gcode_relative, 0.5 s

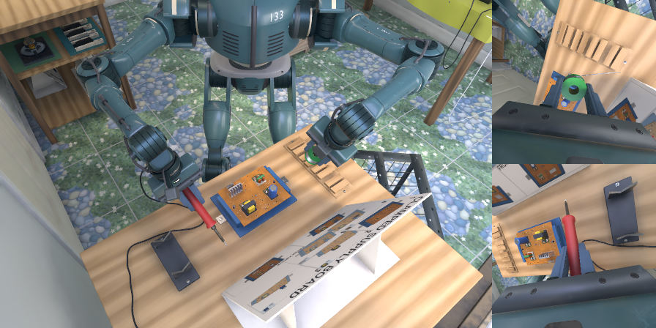R 581 -142 125, 9 37 -93, 54 -80 -26, 19. L 453 160 155, -33 -19 -92, 65 67 -37, 40. Base. Camera 1014 -29 852, -60 1 -80, 0 100 1

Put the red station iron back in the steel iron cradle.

T1 G91 G1 X21.3 Y-13.1 Z-10.7 A2.0 B-7.1 C-0.9 S9.7
T2 G91 G1 X3.3 Y35.0 Z-0.2 A7.3 B-0.5 C20.0 S35.6
